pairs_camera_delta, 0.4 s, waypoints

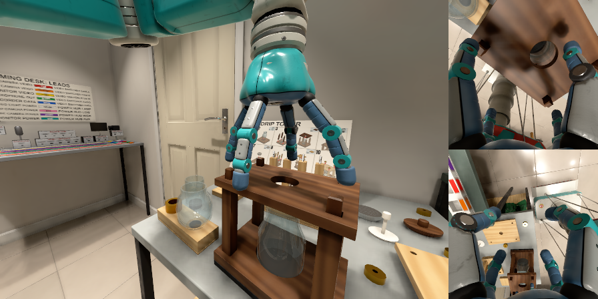R 396 -56 -97, 0 98 18, -100 0 0, 78, tips 0 -46 123, 45 0 123, 0 46 123, -46 0 123. L 64 18 196, 3 98 17, 68 -15 72, 126, tips 0 71 124, 74 0 122, 0 -70 123, -74 0 122. Base. Head 35 10. Camera 256, 0 -98 -18

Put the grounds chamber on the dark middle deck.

R: grip=+1 thumb thumb_x=+0 thumb_y=-1 thumb_z=+0 index index_x=+0 index_y=+0 index_z=+0 middle middle_x=+0 middle_y=+0 middle_z=+0 ring ring_x=+0 ring_y=+0 ring_z=+0 | L: position x=-1 y=-9 z=+0 thumb thumb_x=+0 thumb_y=-3 thumb_z=-1 index index_x=-6 index_y=+0 index_z=+0 middle middle_x=+0 middle_y=+3 middle_z=+0 ring ring_x=+7 ring_y=+0 ring_z=+0 | base forward=+0 left=+0 turn_left=+0.0
